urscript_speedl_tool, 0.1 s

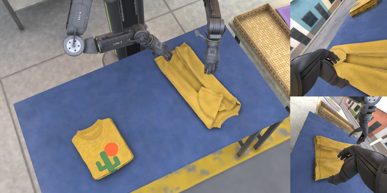R 26 1404 914, 2 100 1, 98 -2 -18, 61, tips 13 2 104, 18 76 105, 3 76 105, -11 76 102, -23 78 91. L 239 1389 837, -1 100 -2, 11 2 99, 61, tips 13 -2 105, 18 -76 105, 3 -76 105, -11 -77 102, -23 -76 91. Base. Camera 2268, -4 90 44, 100 4 0

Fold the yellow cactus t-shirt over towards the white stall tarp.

speedl(in_tool([0.001, 0.000, 0.004, -0.04, 0.01, 0.36]), a=5) # right
rq_move(61) # right
set_thumb([0.000, 0.000, 0.000]) # right
set_index([0.000, 0.000, 0.000]) # right
set_middle([0.000, 0.000, 0.000]) # right
set_ring([0.000, 0.000, 0.000]) # right
set_little([0.000, 0.000, 0.000]) # right
speedl(in_tool([0.058, 0.089, 0.008, 0.01, -0.01, -0.27]), a=5) # left
rq_move(61) # left
set_thumb([0.000, 0.000, 0.000]) # left
set_index([0.000, 0.000, 0.000]) # left
set_middle([0.000, 0.000, 0.000]) # left
set_ring([0.000, 0.000, 0.000]) # left
set_little([0.000, 0.000, 0.000]) # left
set_base([0.000, 0.000, 0.00])
